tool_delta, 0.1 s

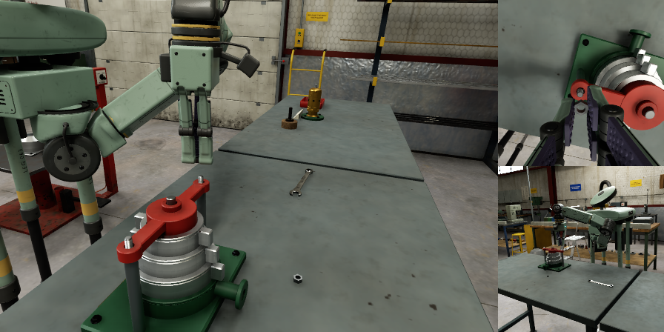R -69 162 453, 0 100 0, -4 0 -100, 12. Base. Camera 359, 2 38 92, 100 -4 0

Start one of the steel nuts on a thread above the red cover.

R503499516500500500488
